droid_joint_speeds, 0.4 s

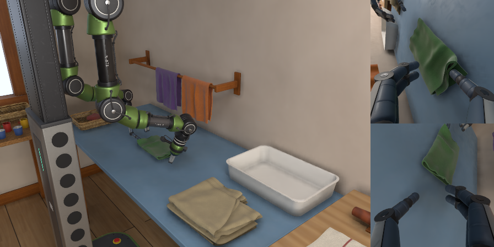R joints 13 -9 82 14 -92 -61, 382 -157 76, 26 69 -68, 69 36 63, 52, tips 0 -35 146, 12 34 147, -12 34 147. L joints 13 -10 83 12 -79 -78, 392 161 71, 26 -72 -64, -39 53 -76, 60, tips 0 44 145, 12 -34 147, -12 -34 147. Torso joints 837. Base. Camera -406 -1345 811, 54 75 -38, 80 -60 -3

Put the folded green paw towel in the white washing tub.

[-0.24, -0.14, 0.21, -0.05, 0.00, 0.75, 0.59, 0.000, 0.000, 0.000, 0.000, 0.000, 0.000, 0.000, 0.000, 0.000, -0.27, -0.13, 0.20, -0.11, -0.14, 0.98, 0.59, 0.000, -0.004, 0.001, 0.000, 0.000, 0.000, 0.000, 0.000, 0.000, 0.000, 0.000, 0.000, 0.000]
